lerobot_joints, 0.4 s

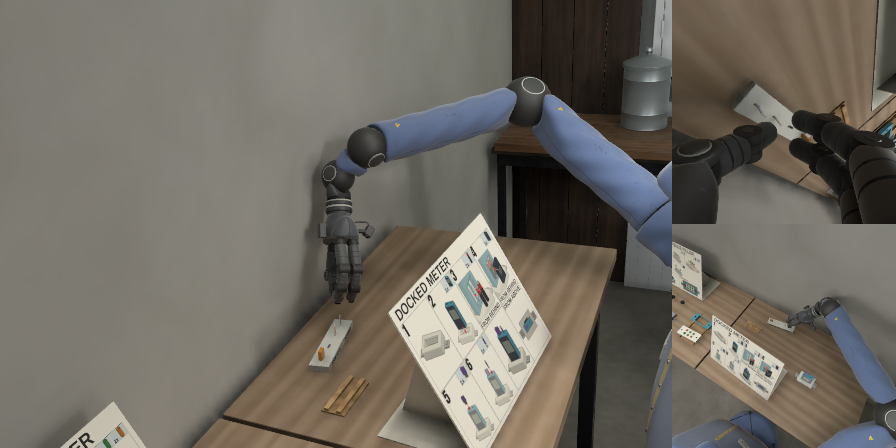R joints 126 26 -116 87 -46 56 35, 810 34 92, -19 55 -82, -69 52 50, 12, tips 0 -18 176, 15 17 178, -15 16 178. Torso joints 355. Base. Camera 168 1326 894, 40 -82 -40, -91 -40 -10
{"j1.pos": 126.2, "j2.pos": 25.7, "j3.pos": -116.1, "j4.pos": 86.7, "j5.pos": -45.6, "j6.pos": 55.9, "j7.pos": 34.8, "grip.pos": 8, "thumb_x.pos": 0.0, "thumb_y.pos": -18.4, "thumb_z.pos": 176.4, "index_x.pos": 15.2, "index_y.pos": 16.9, "index_z.pos": 178.4, "middle_x.pos": -15.2, "middle_y.pos": 16.3, "middle_z.pos": 178.0, "t1.pos": 355.0, "forward.pos": 0.0, "left.pos": 0.0, "turn_left.pos": 0.0}

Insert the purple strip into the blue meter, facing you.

{"j1.pos": 124.6, "j2.pos": 24.8, "j3.pos": -116.0, "j4.pos": 85.7, "j5.pos": -45.1, "j6.pos": 54.5, "j7.pos": 34.9, "grip.pos": 8, "thumb_x.pos": 0.0, "thumb_y.pos": -18.5, "thumb_z.pos": 176.3, "index_x.pos": 15.2, "index_y.pos": 17.0, "index_z.pos": 178.4, "middle_x.pos": -15.2, "middle_y.pos": 16.3, "middle_z.pos": 177.8, "t1.pos": 355.1, "forward.pos": 0.0, "left.pos": 0.0, "turn_left.pos": 0.0}
